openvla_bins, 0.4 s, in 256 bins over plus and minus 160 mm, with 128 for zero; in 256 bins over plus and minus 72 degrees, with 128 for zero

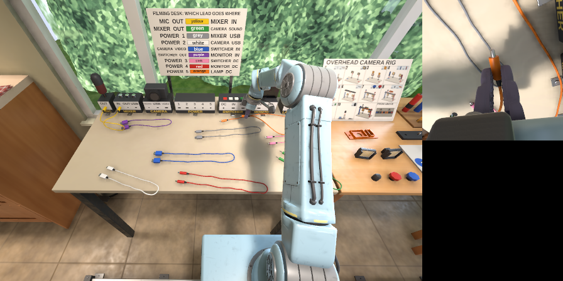R 169 -121 883, -17 63 76, 21 -73 65, 10. Base. Head 0 49. Camera 1469, 0 -66 -75

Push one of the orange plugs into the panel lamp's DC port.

208 126 129 125 171 167 0 128 128 128 128 128
